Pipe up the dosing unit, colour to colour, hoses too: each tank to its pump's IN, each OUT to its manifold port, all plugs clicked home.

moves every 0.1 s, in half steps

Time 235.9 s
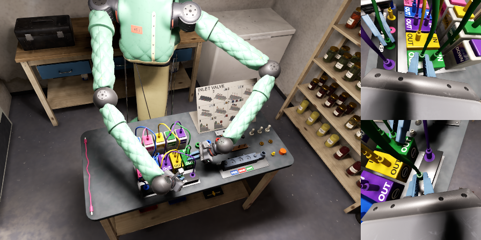C550 R525793397547569555575501434013e422715461 L532785422419558496495499600013e639699521

hold
hold
hold
hold
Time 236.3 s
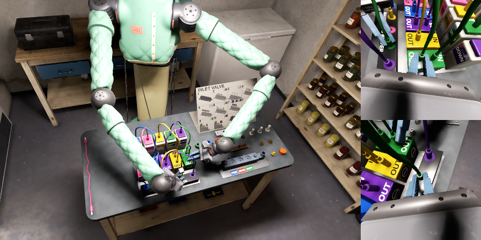C550 R525793397546570554575501434013e420715460 L532785422419559495494500600013e639698521

R496492507500500500500 L498494503500500500500
hold
hold
hold
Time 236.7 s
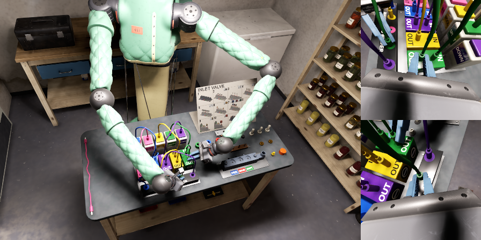C550 R525793397547570554575501434013e418715460 L532785422419559496494500600013e639698521

hold
R497492508500500500510 L498494503500500500510
hold
hold
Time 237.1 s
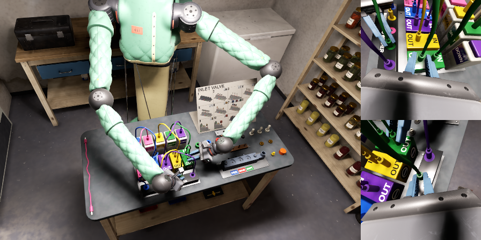C550 R525793397547571553575500433013e417714460 L532784422419559496494500600023e639698522

hold
hold
L498500503
hold
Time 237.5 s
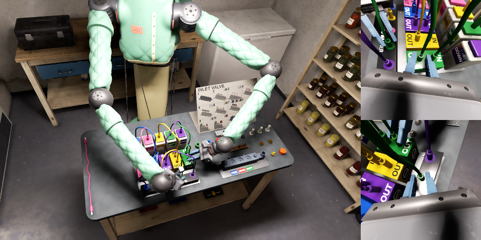C550 R524792398547570553575501434023e417714460 L532784422419559496494500600023e639698522

R496500502
R497494498 L503494499498500499500
R494478491 L510480499
R489458488498500499500 L517462499
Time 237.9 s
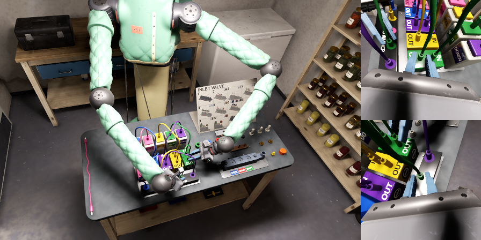C550 R524790396547570554575501434023e418714460 L534782422419559495494500600023e640697522

R484440487 L522448503
R481430485 L526440505498498499500
R483426486 L523438505
R485428490500500500503 L521438504500500500503
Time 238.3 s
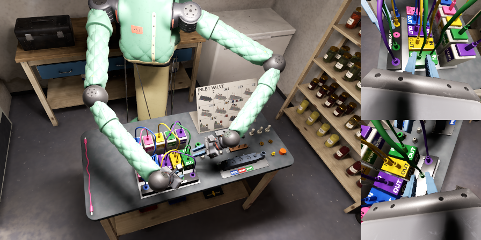C550 R521777393547571553575500434023e413708457 L539771422420559494493501600023e643692527

R488426490 L517438504
R490426493 L512436503
R488428497500502500500 L505436503500502500500
R484428499499504502500 L496434502
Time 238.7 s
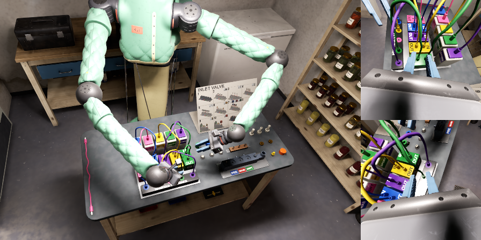C550 R519762391547571553574500433026e407701454 L541759422420559495494501600026e646687530

R481428500499504502500 L489436505499504497500e499482487
R478428500497506501500 L488438504501504496500
R471432500496510502500 L485440505499506494500
R463432497495512504500 L480444506500508493500
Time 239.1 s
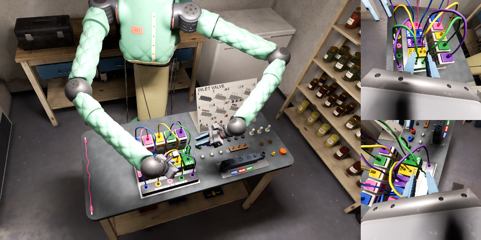C550 R514748390549573548570500429026e397695452 L539746423421562497498501600026e647682530

R458440499497514505500e463462495 L477448506501510491500
R451448499496516507500e456466497 L472454506499510490500
R442454498493518507500e448470499 L473460504499512487500
R436464499493518507500 L471468505500512486500
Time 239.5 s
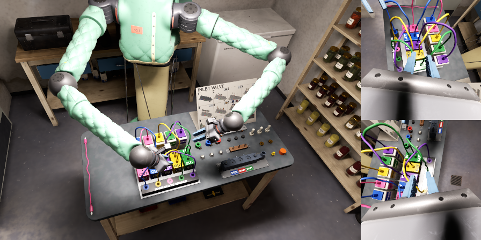C550 R504739389550577539562500421026e383687452 L534738423427568503506501600026e646679526

R431472500493522510500 L469476504500514486500
R430482502493522510500 L467484502498514484500
R428488503492522512500 L468490501497514483500
R427492505492522512500 L468496498497514483500
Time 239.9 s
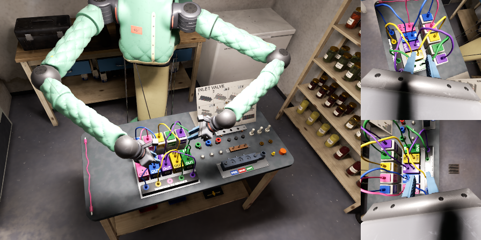C550 R492736389550582529550500414026e366681454 L529736423434575508514501599026e642678519

R426496507494522513500 L469498496497514483500
R426496507495522511500 L470498495497514483500
R425496508495524511500 L470496495497514483500
R425498513496522514500e454472515 L469496492497514483500
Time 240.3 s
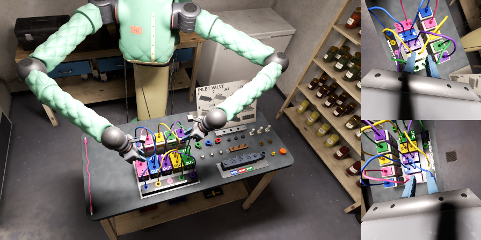C550 R475736390546587516533500406026e351676459 L522736421445583513525501597026e637678510

R426496514496522514500 L469496489497514483500e462496441
R426496514496522514500 L470498487494516484500e459492439
R425498515496522514500 L468496486494514484500
R426498518497522515500 L469498485494514484500
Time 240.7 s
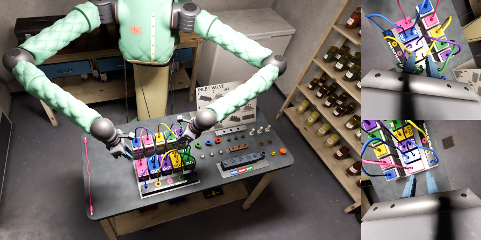C550 R460736393538592507518500402026e339668464 L516736418457589515535501594026e631675500

R426496521498524513500 L468496484494514484500
R425496523500524514500 L467496481492514483500
R424496524500524514500 L467496478492514483500
R424496529499524516500 L462498475490516482500
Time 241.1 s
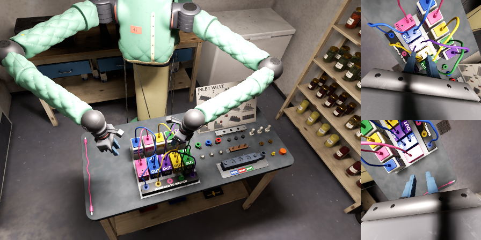C550 R445735397530595500501500400026e328663470 L510736414469594515545501589026e623674490

R419498533501526517500 L458498470489518481500
R413498538501528520500e464474526 L452496464487518480500
R411496540503530521500e466474526 L450496460487518480500
R416496543504530519500e469476525 L446496458487518480500
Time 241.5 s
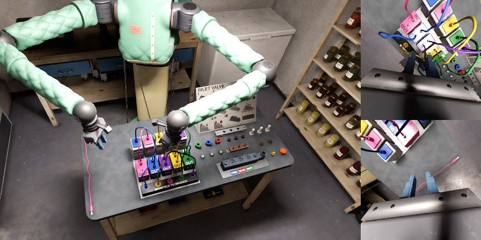C550 R428735404516599496480500402026e318656477 L500736405484598510556501583026e612671478

R423496545505530518500 L445496459486518481500
R425498544505528518500 L446498458486518481500
R431496546507526519500 L445496457485518483500
R439498546508524517500 L445496457487516484500
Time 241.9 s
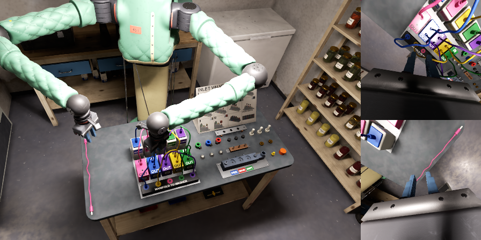C550 R413736413503600498462500408026e310652484 L489736396498600501566501575026e597668467

R444498545508524517500 L446498458485516486500
R449500545507524514500e491490511 L445500459485516486500e418490453
R453500543507524514500e492492509 L445500459484514487500e419490456
R457500544507524514500 L444500461484514487500
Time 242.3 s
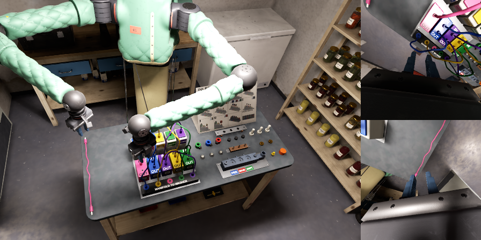C550 R402736421493600504446499416026e305649489 L477736387507599492574500567026e583665459

R461504541510522514500 L446502462486514488500
R463504542510522514500 L443504460486514488500
R466506540509520511500 L444506461485512490500
R471506541509520511500 L443506463483514489500
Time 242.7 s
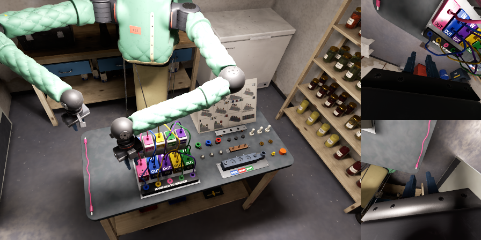C550 R394738429486598512434500425026e302649493 L465738378514597481580500560026e568663452

R472508539511520512500 L442506464483512489500
R474508543511522512500 L434508462483514489500
R473512545513524513500e502504497 L427512459482514491500
R473518549516526513500 L419516456481516490500
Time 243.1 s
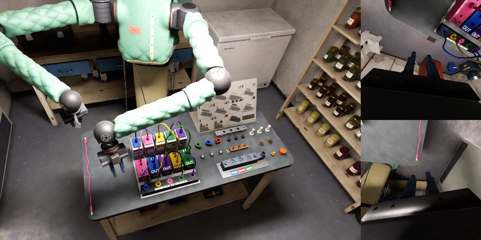C550 R388741438480595523423499436026e300650495 L451740370519593468586500552026e553663448

R475522548516528513500 L408522454477518487500
R477528550518528512500 L402528452474518488500
R481532547518526512500 L402532457474516488500
R486540543521526512500 L403540458475516491500
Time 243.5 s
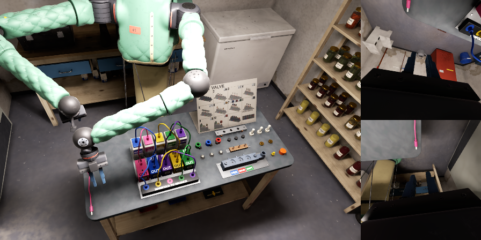C550 R383746446479591537413500450026e299653496 L433746361522586453591500542026e530665445

R491546539519524510500 L409546464475516491500
R494560532519520510500 L423560471475514491500
R498580525519516508500e528546465 L441580480475510491500
R500594514516510505500 L466594487480506494500
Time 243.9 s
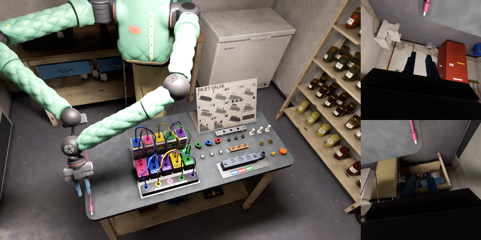C550 R381762453480582553406500465026e301660493 L416761353523574436594499534026e511673446

R502606508509504504500 L486608496485504497500
R502606504 L500608500
R503600502502500501500e534556470 L504600505
R501584503 L504584505
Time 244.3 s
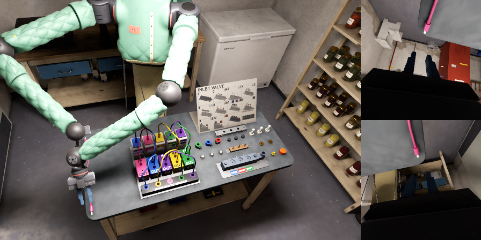C550 R381783453479579557406500466026e306670487 L415783353523571433595500532026e502686448

R502564501 L501566506
R501544503 L502544504
R502526501 L502526504
R502514504 L503512502
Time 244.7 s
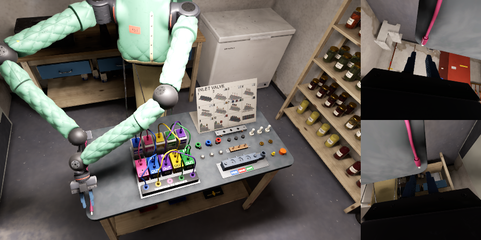C550 R381792453479580557406500466026e309676485 L414792353523571433595501532026e499693450

hold
R502498501
hold
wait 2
L502498504
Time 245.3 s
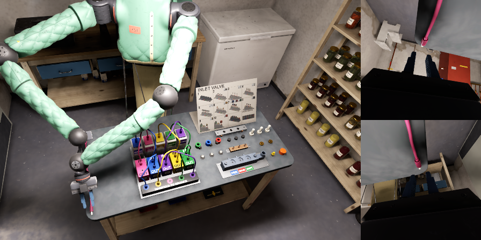C550 R381793453479580557406500465026e309677485 L415792353522571433595501532026e499694451

L505498503
hold
hold
hold
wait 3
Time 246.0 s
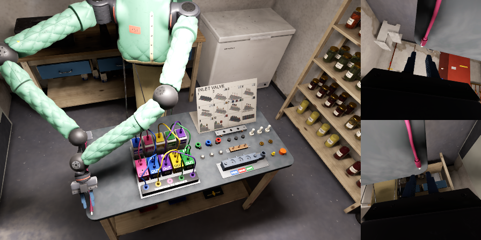C550 R381793453479580557406500465026e309677485 L415792353522571433595501532026e499694451

R503514502500502500500 L504512505
R503530502500506500500 L504526505
R503536502 L502534504
R502532501498504499500 L502530501498502499500
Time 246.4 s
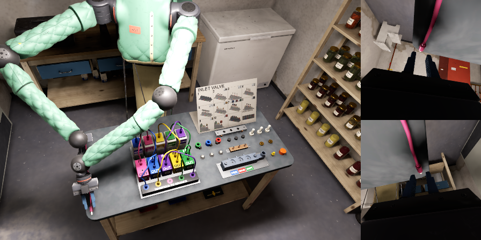C550 R381798453481580557405500468026e310680485 L415797353522571433595501532026e497697452

R503526502 L502526504
R501520503 L504520505
R503512502499500502500 L503508502
L503504502
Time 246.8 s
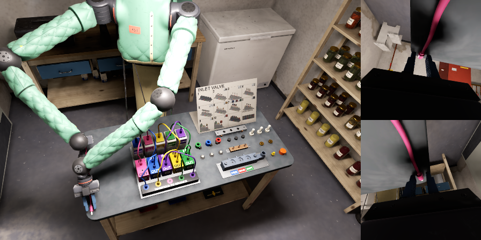C550 R381803453481580557405500469026e311683485 L415802353522570432595500532026e496700453

R503500502
hold
R501498503500500500474 L503496502500500500474
hold
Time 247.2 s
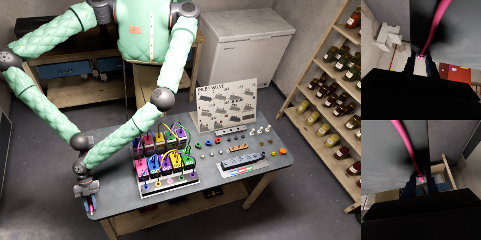C550 R381803453481580557405500469026e312683484 L415803353522570432595500531026e495701453

hold
hold
hold
hold
R502472501 L501470506
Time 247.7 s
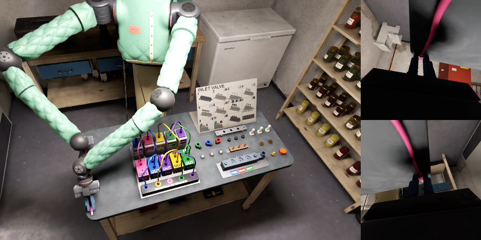C550 R381803453481580557405500469013e312683484 L415803353522570432595500532013e495701453

R503444499e498472496 L500442507
R505410496 L500408507502500501500
R506392494498500499500 L501394513
R505384496494500498500 L502382508506500502500
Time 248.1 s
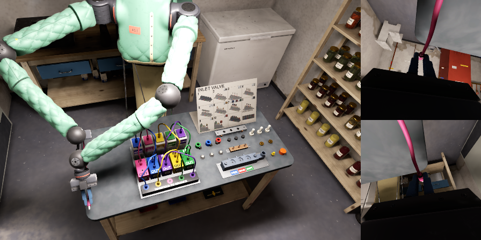C550 R382785452481581556405500469013e308674486 L415785355522571433595500531013e502690449

R506382499491498496500 L503382507512498503500
R506386499484494495500 L514386504517498507500
R511394495480490494500e477448521 L529394507522498507500
R519400489477484492500 L548400507525498509500
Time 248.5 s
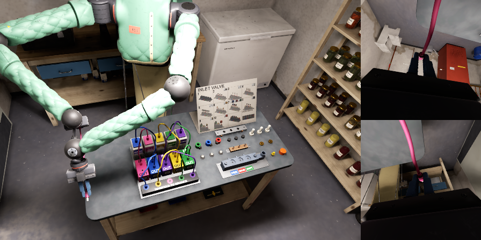C550 R383763451482588544407499464013e301662493 L418762356520580443595500532013e512676446

R527414484475478491500 L559414512528498511500e559476494
R530428479474474488500 L567426518529496510500
R535434473474472485500 L568436523529496510500
R535448473477474485500e498482503 L565448526527496510500
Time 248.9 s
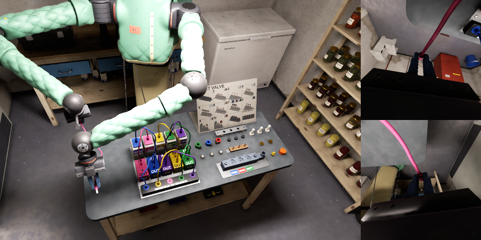C550 R389749446484596525415500447013e298655497 L431748359514591460594501534013e528668445

R536452471475472484500e503484499 L565454526527496510500
R538460472478472483500e504490498 L565462526528496509500
R540464469478470483500 L566464527527494510500
R543470468480472482500 L565472528525494509500
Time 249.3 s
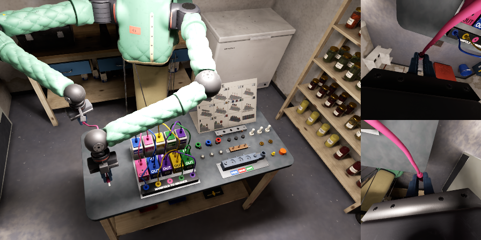C550 R397741439493600507427499431013e297651498 L444741364508597478593501538013e543666446

R544474469482472481500 L565474526525496509500
R547478469483470479500 L563478527525496509500
R547480469483470479500 L562480529524496511500
R549484470484470480500 L561484528524496511500
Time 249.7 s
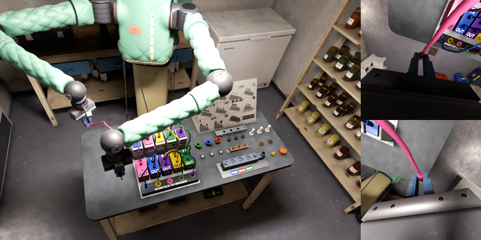C550 R406737432507600495443500418013e297652498 L456737369501600495592501540013e556666449

R550486471485470478500e509516487 L561488528524496511500
R553490470487470477500e514518483 L559490527524496511500
R553492470489470476500 L559492527522496510500
R555496471491470477500 L559498527522496510500
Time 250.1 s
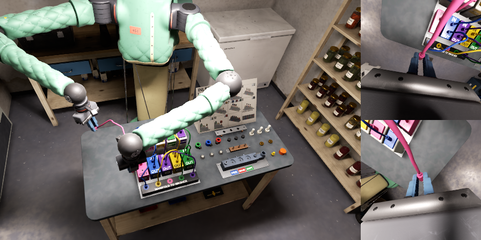C550 R416736426524597490462500407013e298655497 L468736374494599511590501543013e566670452

R556496470491470477500 L555494526524496511500
R559498469492468476500 L556498527524494511500
R558498471493468474500 L555496526522494510500
R561496473495468475500e533538464 L555496526521496512500
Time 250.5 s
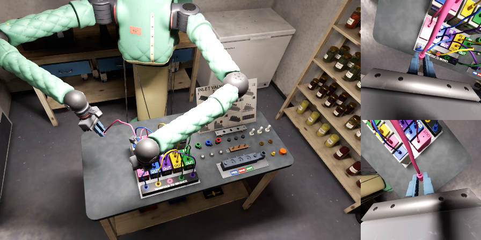C550 R428736419542590493484500401013e301661493 L479736379486595526589500546013e575673456

R563496474497470476500e538538460 L552498527521496512500
R564496472499470476500 L553498525521496512500
R565498474499468476500 L551498524521496512500
R565498474501468477500 L551496524521496512500
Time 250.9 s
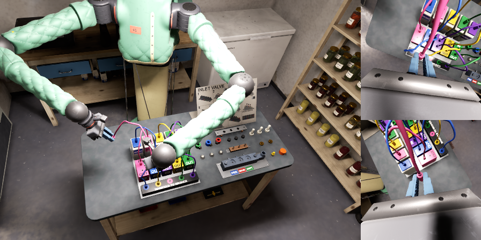C550 R441736413557582504507500400013e307669487 L489736384477589539587501549013e583677460

R569496476501468477500 L548496525521496512500
R569496476504468476500 L547496524521496512500
R568496477505468477500 L545498522519496510500
R569498479506468480500e583556447 L544498520519496510500
